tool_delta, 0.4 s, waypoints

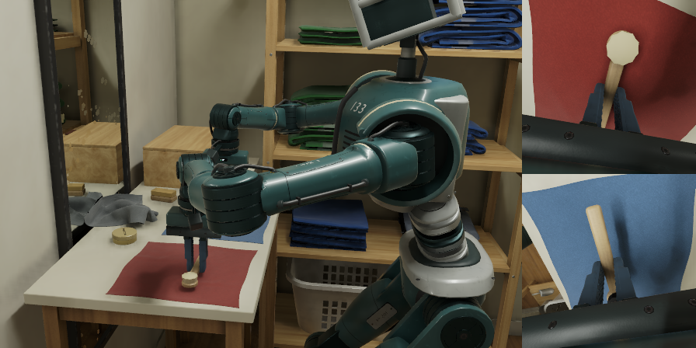R -81 470 1296, 0 100 1, -99 0 10, 15. L -123 519 1013, 0 100 0, -99 0 12, 15. Base. Camera 542, 1 30 95, 100 -2 0

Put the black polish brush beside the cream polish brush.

R506502500500500500495 L500500503500500500495
